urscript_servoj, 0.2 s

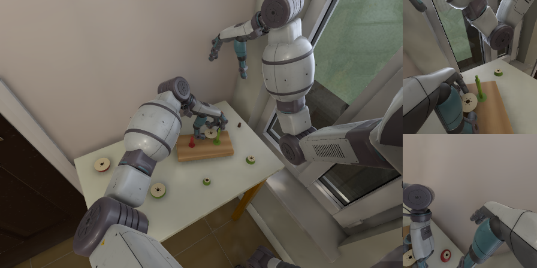R joints 42 20 15 130 25 -115 2, 593 -360 278, 0 0 -100, 100 0 0, 119, tips 21 -14 152, 30 130 154, 6 130 155. L joints 70 6 -67 79 83 -80 -41, 531 -237 36, -28 9 -95, 31 95 0, 34, tips 24 -21 138, 24 -96 140, 9 -54 93. Torso joints 489. Camera 229 197 723, 38 -47 -79, -72 -69 6
servoj([0.7252, 0.3407, 0.2587, 2.2696, 0.4378, -2.0064, 0.0335]) # right
rq_move(0) # right
set_thumb([0.021, -0.014, 0.152]) # right
set_index([0.030, 0.130, 0.154]) # right
set_middle([0.006, 0.130, 0.155]) # right
servoj([1.2142, 0.1000, -1.1704, 1.3829, 1.4424, -1.3922, -0.7210]) # left
rq_move(183) # left
set_thumb([0.024, -0.021, 0.138]) # left
set_index([0.024, -0.096, 0.140]) # left
set_middle([0.009, -0.054, 0.093]) # left
set_torso([0.489])

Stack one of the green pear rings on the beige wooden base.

servoj([1.2134, 0.1004, -1.1698, 1.3828, 1.4433, -1.3915, -0.7226]) # left
rq_move(198) # left
set_thumb([0.024, -0.026, 0.133]) # left
set_index([0.025, -0.091, 0.135]) # left
set_middle([0.009, -0.054, 0.092]) # left
